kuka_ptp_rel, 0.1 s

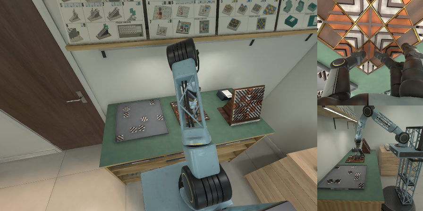R joints 2 50 -29 107 41 35 77, 638 -254 59, -1 1 -100, -70 -71 0, 21, tips 0 -24 176, 30 94 177, 0 21 178, -30 105 172. Torso joints 649. Base. Head -14 47. Camera 18 184 920, 66 -17 -73, -24 -97 0

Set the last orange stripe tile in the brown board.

PTP_REL {A1 0.06, A2 0.13, A3 0.10, A4 0.00, A5 0.09, A6 -0.14, A7 -0.07}
GRIP(6.6)
